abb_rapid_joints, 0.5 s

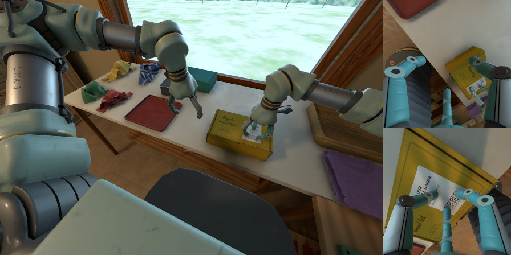R joints 94 23 -93 92 -121 107 35, 519 -77 94, 2 0 -100, -100 -2 -2, 41, tips 0 -29 146, 25 14 146, -25 14 146. L joints 125 47 -115 121 -102 81 48, 457 192 190, 22 -12 -97, 97 3 22, 95, tips 0 56 147, 48 -28 147, -48 -28 147. Torso joints 259. Base. Head 23 49. Camera 96 31 522, 61 26 -75, 39 -92 0
T_ROB_R: MoveAbsJ [94.0,22.6,-92.8,92.5,-121.2,106.7,34.9], vmax, fine, tool0;
T_ROB_R: g_MoveTo 41.3;
T_ROB_R: Set_thumb [0.0,-29.0,146.4];
T_ROB_R: Set_index [25.0,13.9,146.4];
T_ROB_R: Set_middle [-24.7,13.9,146.5];
T_ROB_L: MoveAbsJ [124.8,46.8,-114.6,121.2,-102.4,81.3,48.0], vmax, fine, tool0;
T_ROB_L: g_MoveTo 95.2;
T_ROB_L: Set_thumb [0.0,55.8,147.0];
T_ROB_L: Set_index [48.0,-27.5,147.0];
T_ROB_L: Set_middle [-48.3,-28.0,146.9];
Set_torso [258.7];
Set_base [0.0,0.0,0.0];
Set_head [23.0,48.6];

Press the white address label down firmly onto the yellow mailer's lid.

T_ROB_R: MoveAbsJ [93.7,24.1,-92.4,98.5,-121.7,107.0,39.2], vmax, fine, tool0;
T_ROB_R: g_MoveTo 41.9;
T_ROB_R: Set_thumb [0.0,-29.8,147.1];
T_ROB_R: Set_index [25.0,14.3,146.7];
T_ROB_R: Set_middle [-25.1,14.3,147.2];
T_ROB_L: MoveAbsJ [124.8,46.9,-114.6,121.3,-102.4,81.4,48.1], vmax, fine, tool0;
T_ROB_L: g_MoveTo 95.8;
T_ROB_L: Set_thumb [0.0,56.0,147.0];
T_ROB_L: Set_index [48.2,-27.8,147.0];
T_ROB_L: Set_middle [-48.6,-28.2,146.9];
Set_base [0.0,0.2,0.0];
Set_head [22.9,48.6];
